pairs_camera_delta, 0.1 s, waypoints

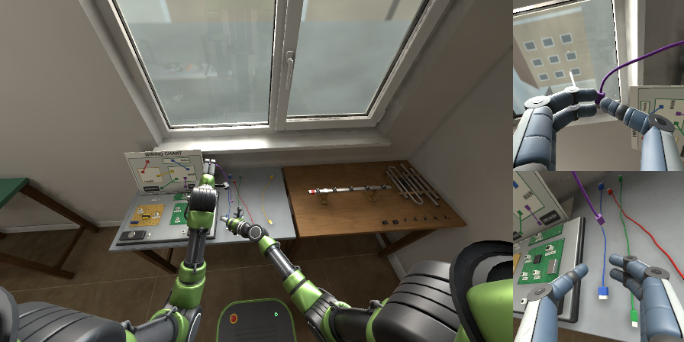R -135 236 898, -35 -9 93, 92 15 36, 30, tips 0 -24 145, 12 23 146, -12 23 146. L -197 -30 728, -7 -74 67, -26 66 71, 3, tips 0 11 130, 12 -10 131, -12 -9 130. Base. Camera 1668, 0 -67 -74

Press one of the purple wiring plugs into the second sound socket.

R: position x=+0 y=+0 z=+0 rotation rx=+0.4 ry=+0.3 rz=+0.5 grip=-9 thumb thumb_x=+0 thumb_y=+7 thumb_z=-2 index index_x=+0 index_y=-5 index_z=-1 middle middle_x=+0 middle_y=-5 middle_z=-1 | L: position x=+0 y=+1 z=+1 grip=-3 thumb thumb_x=+0 thumb_y=-5 thumb_z=-2 index index_x=+0 index_y=+8 index_z=-6 middle middle_x=+0 middle_y=+6 middle_z=-3 | base forward=+0 left=+1 turn_left=+0.0
